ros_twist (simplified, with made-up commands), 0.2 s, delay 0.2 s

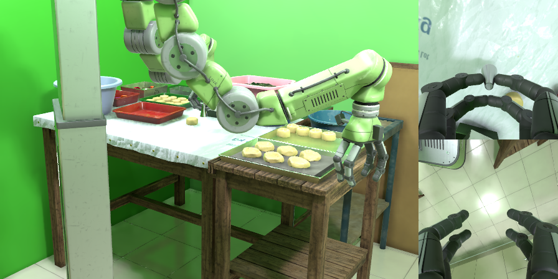R 498 -350 115, 0 0 -100, 98 18 0, 60, tips 18 -38 147, 18 38 147, -18 38 147, -18 -38 147. L 409 542 84, 0 -1 -100, -86 50 -1, 13, tips 18 15 131, 18 -14 131, -18 -6 131, -18 5 131. Base. Camera -200 -1279 530, 31 91 -28, 95 -32 1

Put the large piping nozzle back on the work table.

right_twist: {linear: {x: 0.000, y: 0.000, z: 0.000}, angular: {x: 0.00, y: 0.00, z: 0.00}}
right_gripper: {position: 0.060}
right_thumb: {thumb_x: 0.000, thumb_y: 0.000, thumb_z: 0.000}
right_index: {index_x: 0.000, index_y: 0.000, index_z: 0.000}
right_middle: {middle_x: 0.000, middle_y: 0.000, middle_z: 0.000}
right_ring: {ring_x: 0.000, ring_y: 0.000, ring_z: 0.000}
left_twist: {linear: {x: -0.020, y: 0.053, z: -0.121}, angular: {x: 0.00, y: 0.00, z: 0.00}}
left_gripper: {position: 0.000}
left_thumb: {thumb_x: 0.000, thumb_y: 0.000, thumb_z: 0.000}
left_index: {index_x: 0.000, index_y: 0.000, index_z: 0.000}
left_middle: {middle_x: 0.000, middle_y: 0.000, middle_z: 0.000}
left_ring: {ring_x: 0.000, ring_y: 0.000, ring_z: 0.000}
cmd_vel: {linear: {x: 0.000, y: 0.000}, angular: {z: 0.00}}
